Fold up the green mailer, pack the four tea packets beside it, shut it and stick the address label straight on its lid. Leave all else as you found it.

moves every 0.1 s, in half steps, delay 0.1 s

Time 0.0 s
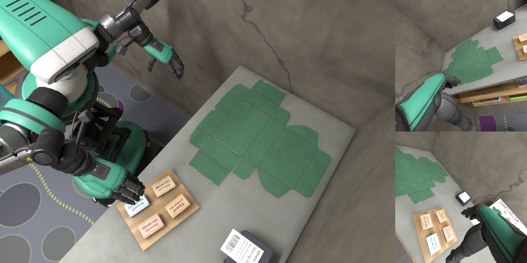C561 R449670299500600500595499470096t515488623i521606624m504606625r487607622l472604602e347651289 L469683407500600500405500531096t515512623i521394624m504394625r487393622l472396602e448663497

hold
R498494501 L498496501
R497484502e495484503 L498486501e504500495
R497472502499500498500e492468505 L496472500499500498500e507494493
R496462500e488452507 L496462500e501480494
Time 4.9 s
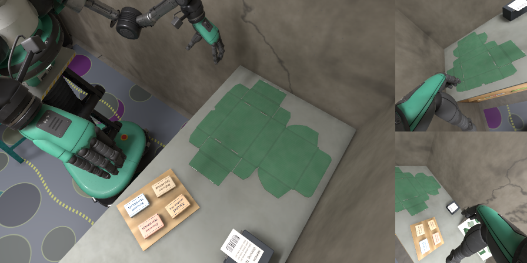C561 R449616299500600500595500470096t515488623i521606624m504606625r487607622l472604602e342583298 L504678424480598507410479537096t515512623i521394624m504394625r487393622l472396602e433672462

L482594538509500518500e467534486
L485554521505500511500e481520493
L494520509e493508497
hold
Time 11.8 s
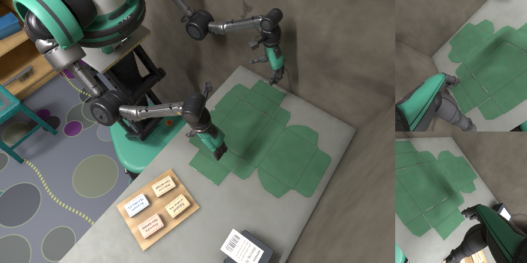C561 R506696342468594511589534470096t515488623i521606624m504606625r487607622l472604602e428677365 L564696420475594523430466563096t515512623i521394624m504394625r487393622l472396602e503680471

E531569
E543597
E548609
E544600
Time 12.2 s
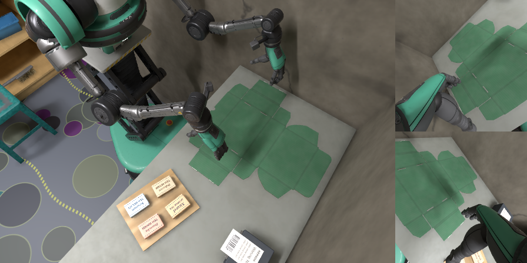C561 R507696342468594511589534470096t515488623i521606624m504606625r487607622l472604602e428677365 L565696421475594523430466563096t515512623i521394624m504394625r487393622l472396602e503680471

E532572
hold
hold
hold
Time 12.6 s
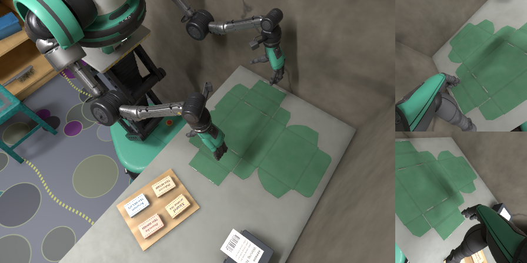C561 R506696342468594511589534470096t515488623i521606624m504606625r487607622l472604602e428677365 L564696420475594523430466563096t515512623i521394624m504394625r487393622l472396602e503680471

hold
hold
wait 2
Lt507496501i500497499m500499500
Lt537473501i501491496m500491499r500496499
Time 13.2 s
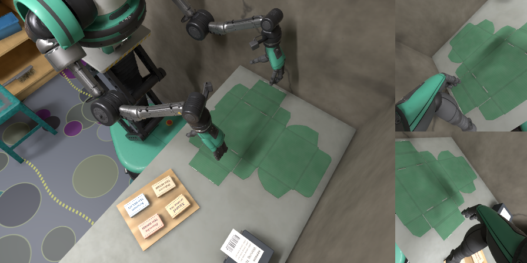C561 R506696342468594511589534470096t515488623i521606624m504606625r487607622l472604602e428677365 L564696420475594523430466563096t515512623i521394624m504394625r487393622l472396602e503680471

Lt558443487i503475486m500478495r498487495l497496497
Lt551418467i505469479m500461483r496472485l494491493
Lt512411453i505470475m500464479r496469480l490484486
Lt487436462i503484485r497478484l491484485
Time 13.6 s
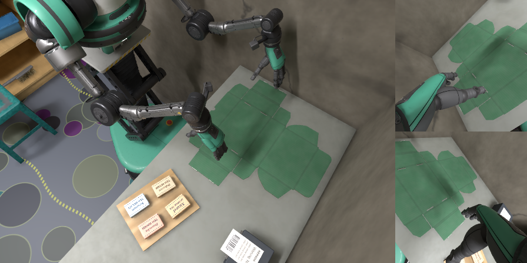C561 R506696342468594511589534470096t515488623i521606624m504606625r487607622l472604602e428677365 L564696420475594523430466563067t578447605i525367609m504363616r485373613l469392600e503680471

Lm500490491r498488489l493487486
Li500497496l497494493
Lt492495499i500499498l498496495
Rt507504501i500503499m500501500 Lm501499499l499498497
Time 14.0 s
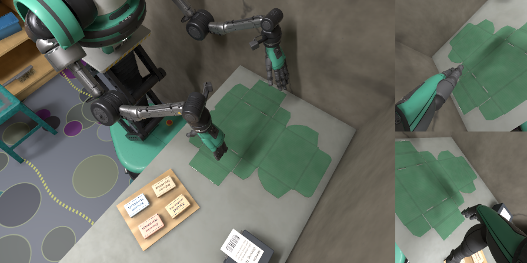C561 R506696342468594511589534470096t515488623i521606624m504606625r487607622l472604602e428677365 L564696420475594523430466563032t560399576i526358599m504346602r482356598l461379588e503680471

Rt537527501i501509496m500509499r500504499 Li500500499m501498498
Rt558557487i503525486m500522495r499513495l497504497 Lt499499499i500499499l499498497
Rt552582467i505531479m500539482r496528485l494509493 Lt500499499i500499499m500499498
Rt512589453i505530475m500536479r495531480l490516486
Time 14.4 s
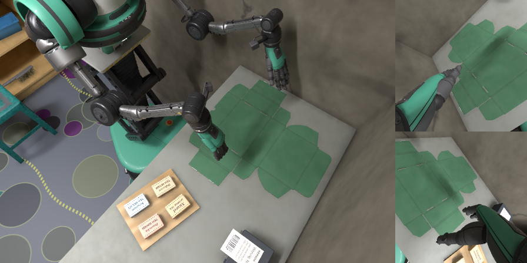C561 R506696342468594511589534470083t563523620i523621617m504622623r487615619l471605602e428677365 L564696420475594523430466563029t556396575i526360601m505346601r482355598l460379588e503680471

Rt487564463l491516485 Lt501500499i500498498
Ri501506493m501510491r498512488l493513486 Lt499500500i501498497m500499498
Ri500503496l497506493 Lt499500500i500499498m500499498
Rt492505498r500503497l498504495 Lm500498497
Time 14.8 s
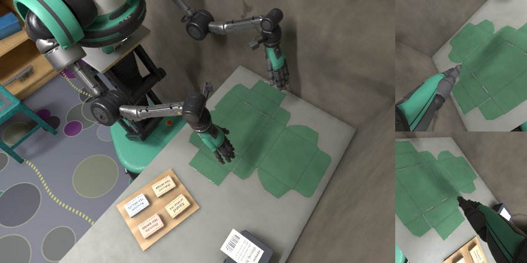C561 R506696342468594511589534470032t562600576i526641601m504653603r482643599l461620589e428677365 L564696420475594523430466563028t556396574i526358599m505348604r482355598l460379588e503680471

R503512498l499502497 L507512502i500499499
R507532492501500502500e493496488 L519530508501500502500i500499499m500497497e513496520
R512556486502500506500t498501499l499502497e488488474 L534552512504500505500e519492526
R517576480502502506500e490480467 L548570517504500505500i500499498m500497496
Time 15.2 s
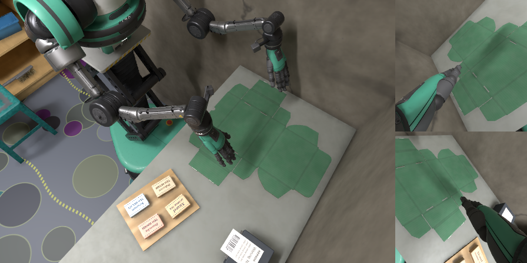C561 R507701341467594511589535470029t556603575i526641601m505654602r482645597l461621588e427677364 L567700422474594524430465562028t555396574i526359600m505348604r482355598l460379587e504680473

R519584478502502506500e499482478 L550580517504500505500i501498497m500498497
R516582478504502505500 L549580518505500504500m500499499
R511572484 L536572515m500501500
R508558494500500500500 L522560509i500499499
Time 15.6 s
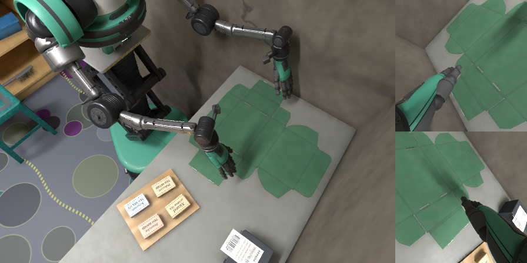C561 R510718337462591514586540470029t555604574i526641601m505653602r482645597l460621588e428673360 L577717425470591527432459561030t555396574i527357597m505345601r482355598l460379587e508677474

R504548499 L508552504m500501501
R502542499 L501546502500500500500
R499532498 L500534500
hold
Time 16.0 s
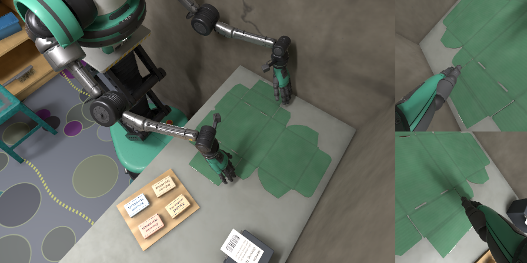C561 R511729336462591514586540470029t555604574i526641601m505653602r482645597l460621587e429674362 L579728426470591528432459561030t555396574i527356597m505346602r482355598l460379587e508676474

hold
Ll500498497
hold
R500500500
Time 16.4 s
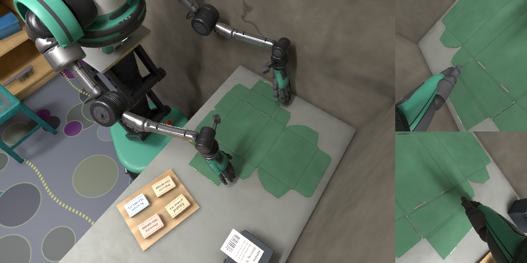C561 R511729336462592513587540470029t555604574i526641601m505653602r482645597l460621587e429674363 L579729426470591527432459561030t555396574i527356597m505347602r482355598l460379587e508676474

L500500500
R500502500 L500502500
hold
R500502500l500502497 L498502501
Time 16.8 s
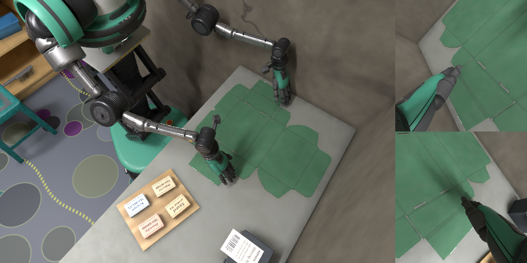C561 R511730336462592513587540470029t555604574i526641601m505653602r482645597l460621587e429674363 L579729426470591527432459561030t555396574i527356597m505347602r482355598l461379587e508676474

R500502500 L498504501
R500502500 L500504500
R501502502 L500504500
R501504502 L500502500
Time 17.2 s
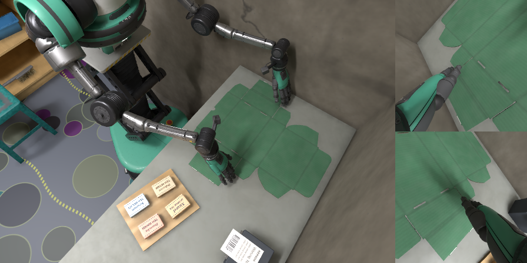C561 R511730336462592513587540470029t555604574i526641601m505653602r482645597l461621587e429674363 L579730426470591527432459561030t555396574i527356597m505347602r482355598l461379587e508676474

L500502500
R498502501 L500502500
R498502501 L500502500
L500502500
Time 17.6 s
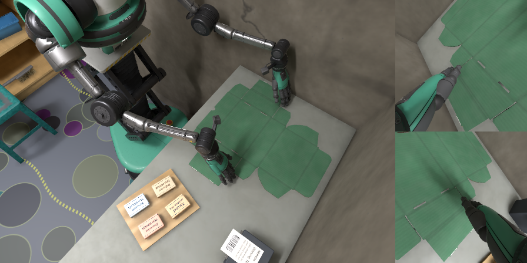C561 R511731336462592513587540470029t555604574i526641600m505653602r482645597l461621587e429674363 L579731426470591527432459561030t555396574i527356597m505347602r482355598l461379587e508676473

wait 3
R500500500
R500502500 L500502500
R500502500 L500504500
R500504500 L498504501
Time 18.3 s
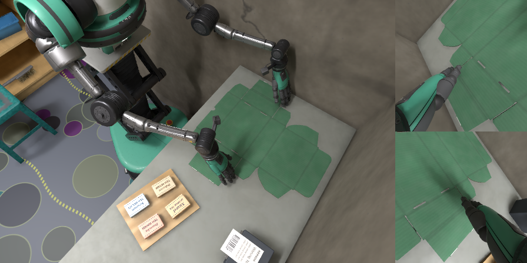C561 R511732336462592513587540470029t555604574i526641600m505653602r482645597l461621587e429674363 L579731426470591527432459561030t555396574i527356597m505347602r482355598l460378587e508676473

L498504501
R500502500
R500504500
Rm499500500 L500504500
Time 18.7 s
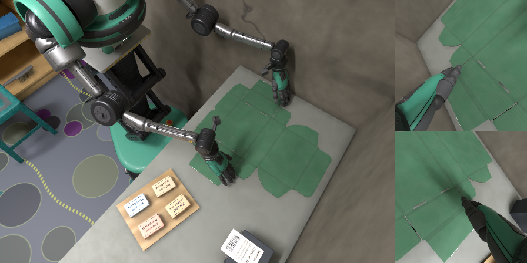C561 R511732336462592513587540470029t555604574i526641600m505654602r482645597l460621587e429674363 L579732426470592527432460561030t555396574i527356597m505346602r482355598l460378587e508677474

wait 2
Rm500499501
hold
Lm499501500
hold
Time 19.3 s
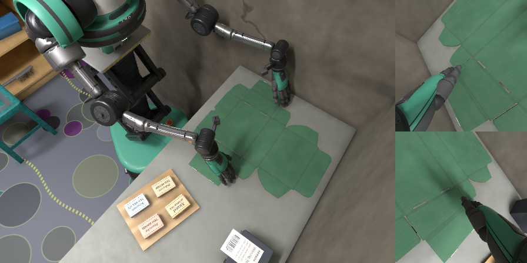C561 R511732336463592513587539470029t555604574i526641600m504654602r482645597l460622587e429675363 L579732426471592527432460561030t555396574i527356597m505346601r482355598l460378587e508677474

Lm499501501
Lm500502502
hold
R499502506 L493502500
R499500516 L484500502501502502500m500502502
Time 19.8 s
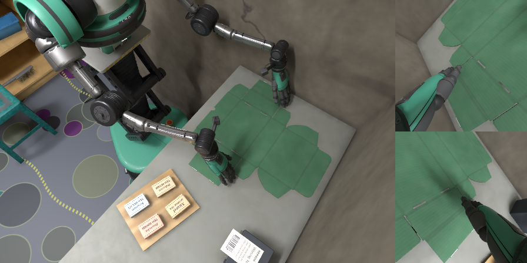C561 R511732336463592513587539470029t555604574i526641600m505654602r482645597l460622587e429675363 L579732426471592527432460561030t555396574i527356597m504347601r482355598l460378587e508677474

R497498522502500503500 L476500505
R491500524m501498502 L474500509l500499498
R485502524 L470502513m501502503l499498497
R480502523500500503500 L465504517
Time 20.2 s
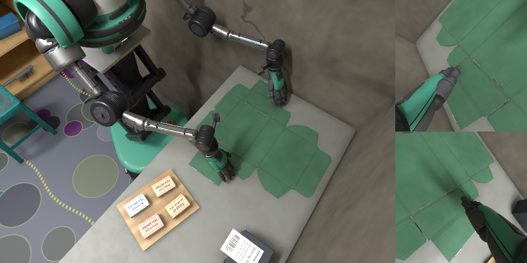C561 R511732340462592514586540470029t555604574i526641600m503654601r482645597l460622587e428677364 L575732427471592527432460562030t555396574i527356597m504347601r482355598l460378587e504681476

R469502526 L458504521l499498497
R458502527m502497503 L450502527m501502503
R449502529m502497504 L447502530m501503504
R444502529 L444504529l500498497
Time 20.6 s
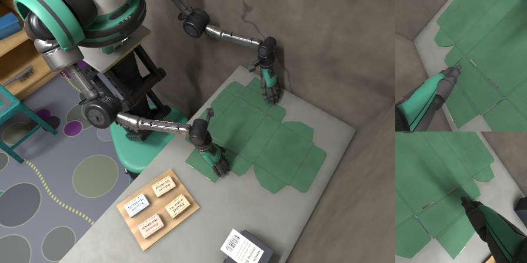C561 R505732345462592513586540470029t555604574i526641600m503655600r482645597l460622587e420682365 L567732431471592527432461562030t555396574i527356597m504345600r482355598l460378587e498687483

R444502529 L444504529m501504505
R444502529m501496504 L446504531
R446502528m501496505 L447504530m502504505
R446504528 L448504527
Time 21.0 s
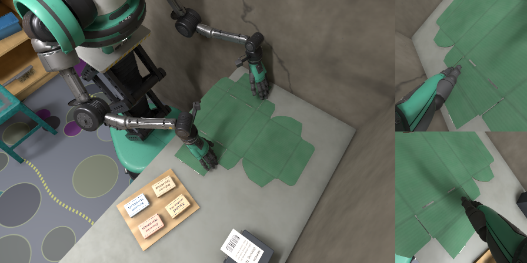C561 R493732352462592513587540470029t555604574i526641600m504654601r482645597l460622586e408688366 L555732438472592526431461562031t555396574i527356597m504345600r482355598l460379587e489694491

R448502527 L449504526m502504504
R451502525m501496504 L452504523
R456502521m502497503 L457504520m502504505
R457504520 L463504518m502506507
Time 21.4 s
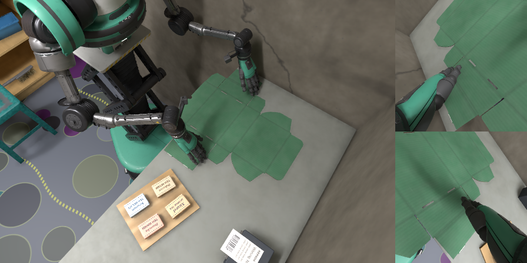C561 R483732357463592513587539469029t555604574i526641600m504654601r482645597l460622586e397691367 L545733443472592526431461561031t555396574i527356597m504345600r482355598l461379587e480697498

R466502508m501496505 L480504513501502504500m502507508
R482502493m501495505 L500504507m502506507
R493504488m500494506 L508504504m502507507
R497504490m499495505 Lm501507507
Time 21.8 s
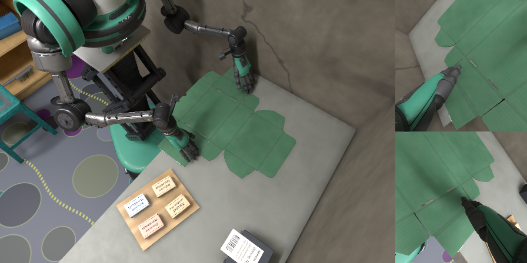C561 R476732359462592513587540470029t555604574i526641600m506654601r482645597l460622586e391692367 L541732446472592526432462562030t555396574i527356597m505346601r482355598l461379587e477698501

Rm497495505 Lm499506507
L501506502m498506506
Rm496495505l500501498
Rm495496505 Lm497506506
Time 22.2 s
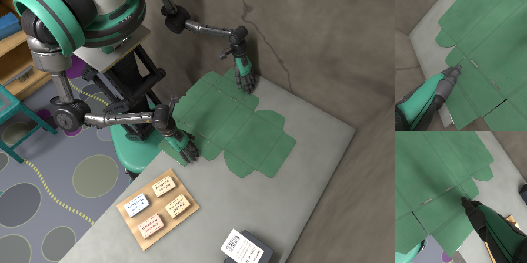C561 R476732358463592513587540470028t555604574i526641600m507653602r482645597l460623586e391692367 L542732446472593526432462563029t555396574i527356597m507347603r482355598l460378587e477698501

Lm497505505
R499502498m494496505 L500504503m497505506
Re505510496 L500502503m497505506e509510496
Rm495496504e508522494 Lm496505505e512520493
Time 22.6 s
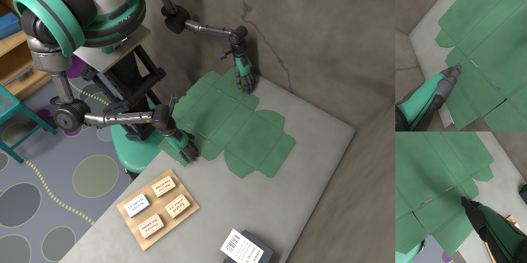C561 R476732358463592513587540470028t555604574i526641600m505652603r482645597l461622587e391692367 L542732446472592526432462563029t555396574i527356597m506347602r482355598l460378587e477698501

Rm496497503e510528493 L501506502e514528495
Re510524493 Le514524495
R500504497 L501506502
Rm497497503e508506497 Le508508494
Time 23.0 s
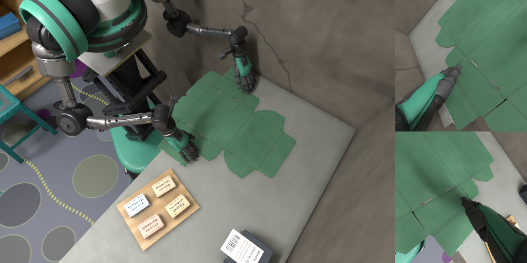C561 R476732358463592513587539470028t555604574i526642600m504652603r482645597l461622587e391697366 L542732446472593526432462563029t555396574i527356597m505347602r482355598l460378587e479703500

Lm496505506
Rm497498502
R499504496i500500499m498498502 Lm496505505
L501506502
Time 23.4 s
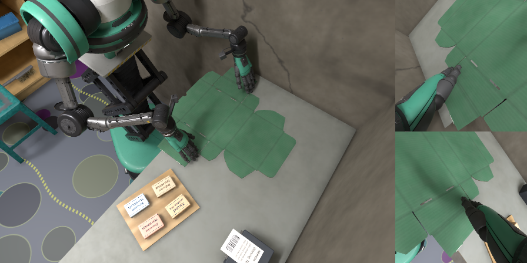C561 R476732358463592513587539470029t555604574i526642600m503652603r482645597l461622587e392698365 L542732446472593526432462563029t555396574i527356597m505347603r482355598l460378587e479704500

R499500496 L501500502m496504504
R499488496i500501499m498498502 L500478503
R502476493501502502500i500501499 L490460500502504503500
R510470483499498496500i501504495m501500500 L453462498493520498500m501499499
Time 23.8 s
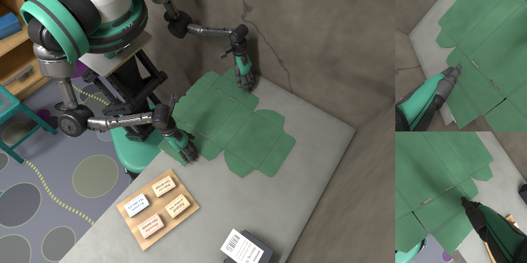C561 R476730358462591513586540470027t555604574i526639602m502651604r482645597l461622587e392698365 L542729446471592526433461563028t555396574i527356597m501351606r482355598l460378587e480703500

R517476470498496487500m502502498 L416480498485536494500m503496496
R526494455494494479500 L393500501478548491500
R532510443494492475500m502502498 L383514501477552490500m502497497
R535520441492490473500m501501499 L380522500477552492500
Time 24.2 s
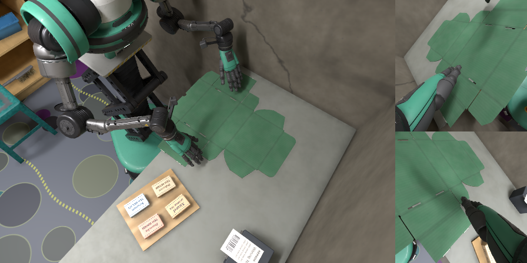C561 R481728350472596509591530472028t555604574i526640601m503653603r482645597l461622587e393696363 L524726446484596522451473583029t555396574i527356597m504347603r482355598l460378586e470704508

R537520439494490472500i500503496 L383522501477552492500e400474570
R536520438493490470500 L388522502477550492500l500499498e406464568
R536522438493490470500 L400526500480546493500e423458563
R535526441493490470500 L433540501486530495500l499498497
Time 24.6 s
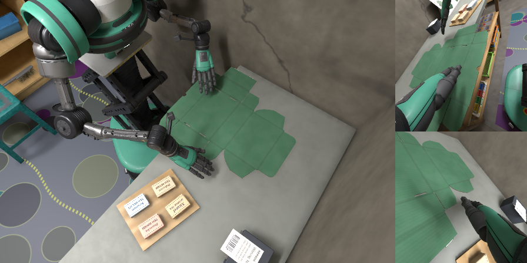C561 R489732337491600503597509479028t555604574i526640601m504653602r482645597l461622587e391696362 L500731445497600509485491598030t555396574i527356597m504346602r482355598l461378587e448699524

R539530445492490469500 L468550501493514498500l499498497
R540542457493488468500 L491548502
R538550467495488466500 L500538500498502501500
R532548476496488468500 L502530499
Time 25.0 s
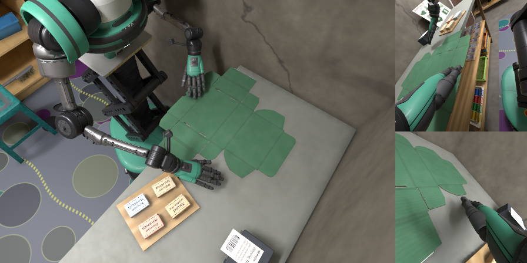C561 R498740326513599499598487488028t555604574i526640601m504653602r482645597l461622587e392695362 L494740445500600504495496600030t555396574i527356597m504346601r482355598l460379587e441694530

R525540484498490474500 L502528499
R517528490497494482500 L502524499m500502502r500499499
R515518496497496490500 L502518499r500499499
R524510509499486496500 L500510500m500502502r500499499
